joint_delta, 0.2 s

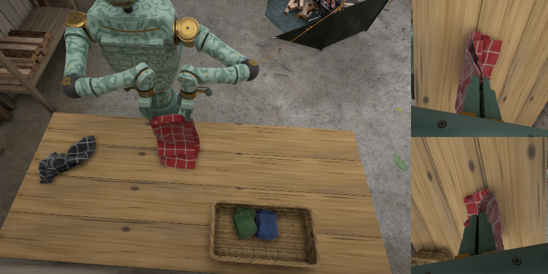R joints 90 -4 -80 100 115 -132 57, 423 91 1021, 28 0 -96, -96 -1 -28, 2. L joints 66 65 -50 138 116 -121 16, 422 261 1024, 28 -4 -96, 96 0 28, 3. Torso joints 329. Base. Camera 988 364 1900, -48 -2 -88, -6 100 1

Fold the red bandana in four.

R480500491508509514506503 L478511489510505511501497 B500500500
